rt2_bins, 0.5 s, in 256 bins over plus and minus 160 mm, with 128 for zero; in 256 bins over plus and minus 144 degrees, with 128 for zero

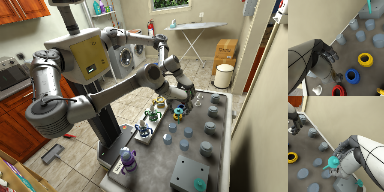R 701 -77 220, 1 -1 -100, 92 40 1, 35, tips 14 24 134, 25 76 135, 6 75 135, -11 69 132. L 665 152 117, 1 -1 -100, -94 33 -2, 45, tips 14 -20 134, 25 -81 135, 6 -81 135, -11 -82 132. Base. Camera 841 -505 658, -48 64 -60, 85 49 -16

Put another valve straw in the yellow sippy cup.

0 60 194 126 128 128 141 204 128 128 128 128 128 128 128 128 128 128 128 128 177 186 93 128 129 142 144 128 128 128 128 128 128 128 128 128 128 128 128 128 128 128
